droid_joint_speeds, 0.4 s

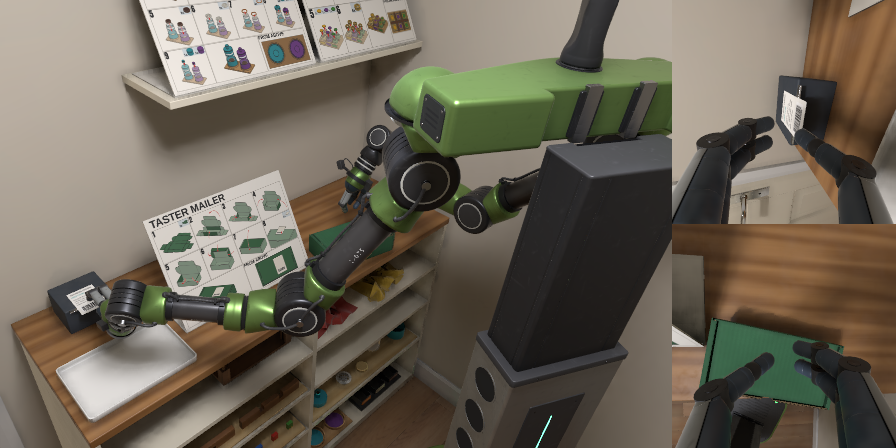R joints -26 37 70 36 -96 85, 637 117 1008, 27 6 -96, 54 -83 10, 20, tips 0 -19 145, 12 18 147, -12 18 147. L joints 73 25 70 24 -73 -49, 407 824 973, 85 43 -31, -28 -14 -95, 22, tips 0 20 145, 12 -19 147, -12 -19 146. Torso joints 702. Base. Camera -606 627 1845, 77 -29 -56, -31 -95 6

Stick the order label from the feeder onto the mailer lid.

[0.00, 0.00, 0.00, 0.00, 0.00, 0.00, 0.84, 0.000, 0.000, 0.000, 0.000, 0.000, 0.000, 0.000, 0.000, 0.000, 0.00, 0.11, -0.70, 0.74, 0.76, -0.69, 0.88, 0.000, -0.009, 0.000, 0.000, 0.015, -0.002, 0.000, 0.011, 0.000, 0.000, 0.000, 0.000, 0.000]
